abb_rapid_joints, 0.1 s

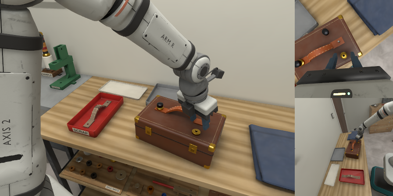R joints 20 11 119 -1 32 0, 523 -171 960, 30 -12 -95, -34 -94 1, 42. Torso joints 423. Camera 58 -292 1355, 68 48 -56, 56 -83 -1
MoveAbsJ [20.1,10.9,118.7,-0.8,31.7,0.2], vmax, fine, tool0;
g_MoveTo 42.4;
Set_torso [422.8];

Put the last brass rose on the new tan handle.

MoveAbsJ [19.9,12.2,120.0,-0.9,29.7,0.5], vmax, fine, tool0;
